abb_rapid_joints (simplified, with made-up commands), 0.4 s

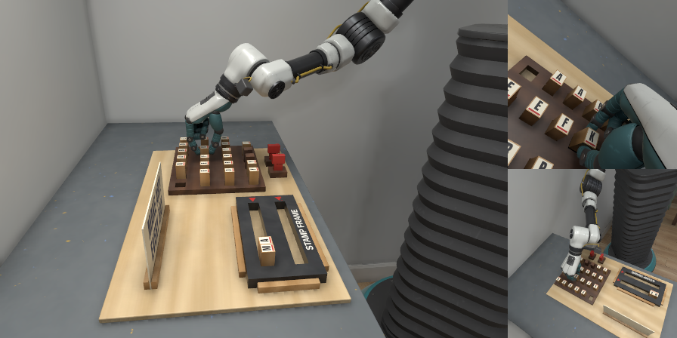R joints 7 36 71 11 -51 44, 436 -572 54, 0 0 -100, 72 -70 0, 7, tips 15 30 124, 16 61 125, 6 44 71, -10 40 63, -21 40 57. Torso joints 448. Base. Camera 968 -14 387, -71 -54 -45, -62 79 3
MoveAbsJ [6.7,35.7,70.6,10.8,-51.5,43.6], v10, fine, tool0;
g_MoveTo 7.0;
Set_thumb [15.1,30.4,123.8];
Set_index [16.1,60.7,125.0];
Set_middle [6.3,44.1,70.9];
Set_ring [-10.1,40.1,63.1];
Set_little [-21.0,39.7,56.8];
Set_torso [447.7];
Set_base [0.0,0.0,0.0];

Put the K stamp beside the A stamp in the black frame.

MoveAbsJ [4.8,39.3,79.9,13.4,-59.0,45.8], v150, fine, tool0;
g_MoveTo 0.0;
Set_thumb [16.0,41.1,120.9];
Set_index [17.4,51.0,121.9];
Set_middle [6.3,44.2,66.9];
Set_ring [-10.0,40.0,59.5];
Set_little [-20.9,39.7,53.9];
